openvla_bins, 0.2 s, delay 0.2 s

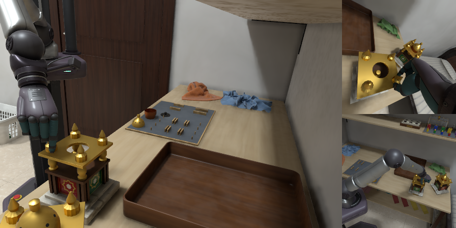R -284 70 576, -7 93 37, 54 34 -77, 9, tips 15 30 124, 15 64 125, 7 45 63, -10 42 56, -22 42 51. Camera 472, 8 -93 -37

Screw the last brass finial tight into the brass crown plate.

128 128 128 128 128 128 41 126 119 129 129 136 129 128 128 130 128 128 129 128 127 129
